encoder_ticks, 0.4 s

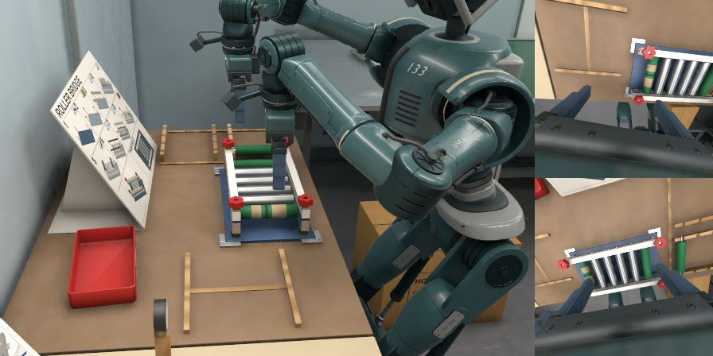R joints 110 18 -91 84 -71 97 -113, 468 -42 214, 0 0 -100, 0 -100 0, 110. L joints 89 50 -65 108 -78 110 -126, 413 208 196, -3 -9 -100, -13 -99 9, 110. Torso joints 352. Base. Camera 557 1135 647, -12 -88 -45, -99 12 3
3302,2255,1007,3002,1236,3149,757,110,3061,2615,1310,3280,1158,3295,613,110,352,0,0,2048

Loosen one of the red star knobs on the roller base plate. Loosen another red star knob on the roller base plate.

3302,2255,1007,3001,1236,3149,757,110,3125,2576,1244,3269,1147,3302,615,110,351,0,0,2048
